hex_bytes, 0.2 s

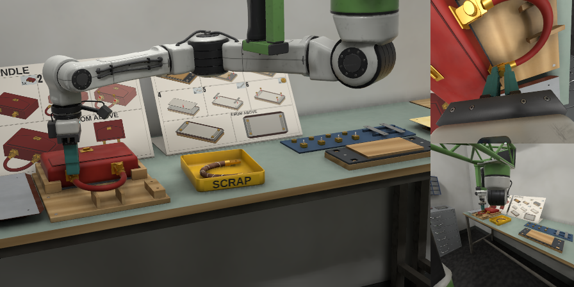R -352 503 1545, 0 100 0, 14 0 -99, 14. Base. Camera 563, -1 28 96, 100 4 0

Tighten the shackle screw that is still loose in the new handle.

8087F6801801802D6AFEF800800800
